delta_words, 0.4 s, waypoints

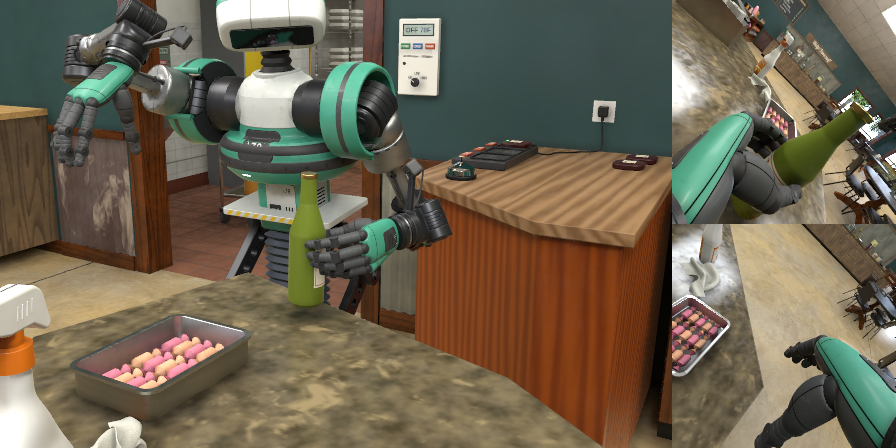R -349 176 1079, 0 100 0, -51 0 -86, 96, tips 15 -12 123, 21 106 124, 4 106 125, -13 107 122, -28 104 102. L -32 326 1110, -99 12 6, 6 -1 100, 50, tips 13 -16 124, 21 -81 125, 3 -82 126, -12 -78 121, -27 -76 109. Camera 454, 0 26 97, 100 0 0

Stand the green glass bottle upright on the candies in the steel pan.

R up 1 away 1 L up 33 away 1 tipaway 0 close 20t508452481i500532492m501521495r500507500l500505500
